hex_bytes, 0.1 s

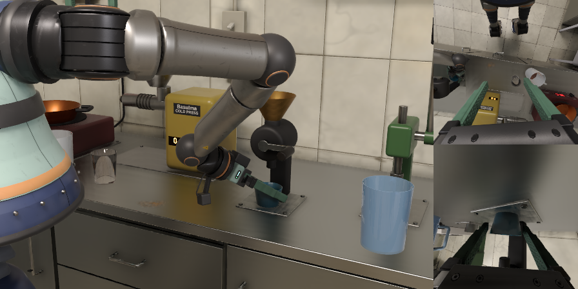R 124 424 1131, 76 53 38, -45 0 89, 77. L -259 86 1138, 0 100 0, -97 0 23, 80. Camera 459, 0 27 96, 100 0 0

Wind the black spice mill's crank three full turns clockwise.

800800800800800800005800800800800800800000
